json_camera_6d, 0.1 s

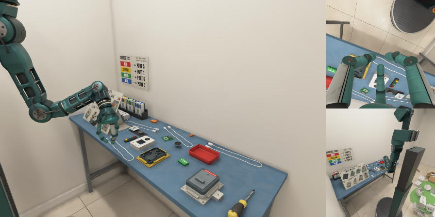R -247 147 868, 4 96 29, -59 -21 78, 23, tips 0 -20 153, 17 10 152, -17 10 152. Base. Camera 1404, 0 -94 -33
{"arm": {"position": [-0.247, 0.147, 0.868], "rotation": [-0.810, 0.200, -0.552, -0.585, -0.209, 0.783], "gripper": 0.023, "thumb": [0.000, -0.020, 0.153], "index": [0.017, 0.010, 0.152], "middle": [-0.017, 0.010, 0.152]}, "base": [0.000, 0.000, 0.000]}

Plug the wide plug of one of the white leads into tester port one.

{"arm": {"position": [-0.247, 0.147, 0.869], "rotation": [-0.810, 0.199, -0.552, -0.585, -0.209, 0.783], "gripper": 0.024, "thumb": [0.000, -0.020, 0.153], "index": [0.017, 0.010, 0.152], "middle": [-0.017, 0.010, 0.152]}, "base": [0.062, 0.001, 0.052]}
